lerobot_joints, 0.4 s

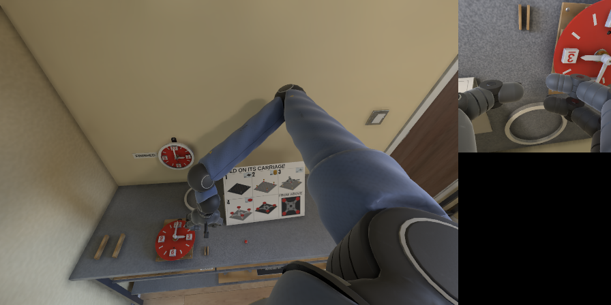R joints 89 36 -117 137 -69 -35 122, 515 -131 101, 25 7 -97, 42 89 17, 24, tips 0 -24 159, 15 22 161, -15 22 160. Torso joints 790. Base. Camera 131 -48 836, 67 -38 -63, -49 -87 0
{"j1.pos": 89.1, "j2.pos": 36.3, "j3.pos": -117.2, "j4.pos": 137.0, "j5.pos": -68.8, "j6.pos": -35.3, "j7.pos": 122.4, "grip.pos": 16, "thumb_x.pos": 0.0, "thumb_y.pos": -24.2, "thumb_z.pos": 158.6, "index_x.pos": 15.2, "index_y.pos": 22.5, "index_z.pos": 160.5, "middle_x.pos": -15.2, "middle_y.pos": 22.4, "middle_z.pos": 160.3, "t1.pos": 789.7, "forward.pos": 0.0, "left.pos": 0.0, "turn_left.pos": 0.0}

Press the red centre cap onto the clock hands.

{"j1.pos": 89.8, "j2.pos": 47.8, "j3.pos": -119.9, "j4.pos": 137.4, "j5.pos": -68.9, "j6.pos": -25.4, "j7.pos": 111.9, "grip.pos": 16, "thumb_x.pos": 0.0, "thumb_y.pos": -24.6, "thumb_z.pos": 159.4, "index_x.pos": 15.2, "index_y.pos": 22.5, "index_z.pos": 160.5, "middle_x.pos": -15.2, "middle_y.pos": 22.8, "middle_z.pos": 160.3, "t1.pos": 787.9, "forward.pos": -0.1, "left.pos": 0.0, "turn_left.pos": 0.0}
